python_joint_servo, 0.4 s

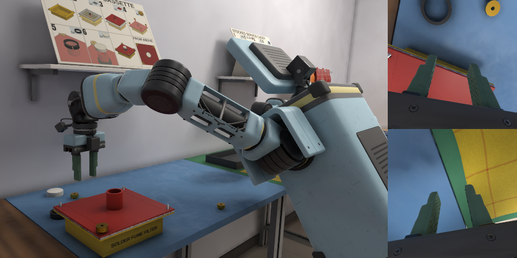R joints 132 51 -87 130 -80 94 -96, 397 -199 91, 0 -1 -100, -9 -100 1, 35. L joints -4 130 18 73 128 -76 9, 539 536 128, -1 1 -100, 19 -98 -1, 44. Torso joints 304. Base. Camera -293 997 410, 66 -74 -15, -74 -67 4
right.servo_j([2.308, 0.892, -1.525, 2.262, -1.393, 1.645, -1.677])
right.gripper.move(0.035)
left.servo_j([-0.078, 2.267, 0.309, 1.283, 2.230, -1.331, 0.157])
left.gripper.move(0.044)
torso.move(0.304)
base.move(0.000, 0.000, 0.000)

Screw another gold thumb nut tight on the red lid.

right.servo_j([2.307, 0.892, -1.526, 2.261, -1.393, 1.644, -1.678])
left.servo_j([-0.343, 2.388, 0.470, 1.074, 2.282, -1.311, 0.016])
